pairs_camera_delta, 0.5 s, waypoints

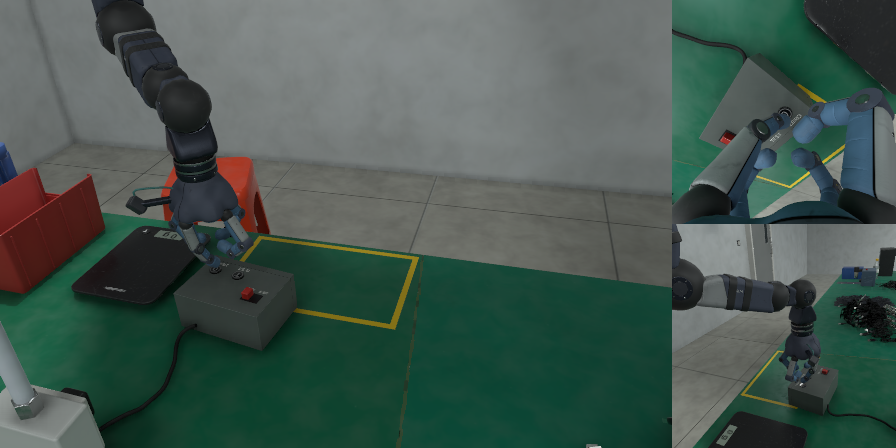R -192 55 889, 5 85 52, 50 -47 72, 7, tips 0 0 147, 23 0 109, 0 23 108, -23 0 108. Base. Camera 592, -5 -85 -52

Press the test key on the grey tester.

position x=+36 y=+8 z=-16 grip=+1 thumb thumb_x=+0 thumb_y=+0 thumb_z=+0 index index_x=+0 index_y=+0 index_z=+0 middle middle_x=+0 middle_y=+0 middle_z=+0 ring ring_x=+0 ring_y=+0 ring_z=+0
